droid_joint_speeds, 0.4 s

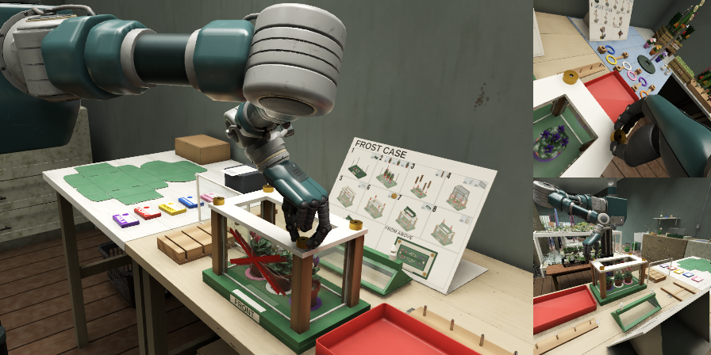R joints 97 68 -123 131 -131 97 -41, 398 -305 216, 0 0 -100, 35 -94 0, 17, tips 16 30 124, 23 61 125, 6 63 125, -10 42 56, -22 42 51. Torso joints 863. Base. Camera -129 -849 565, 60 74 -30, 78 -63 1

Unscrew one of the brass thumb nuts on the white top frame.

[0.09, 0.87, -0.12, 0.17, -0.68, -1.39, -2.26, 0.97, 0.000, 0.000, 0.000, 0.000, 0.000, 0.000, 0.000, 0.000, 0.000, 0.000, 0.000, 0.000, 0.000, 0.000, 0.000, 0.000, 0.000, 0.000, 0.000]
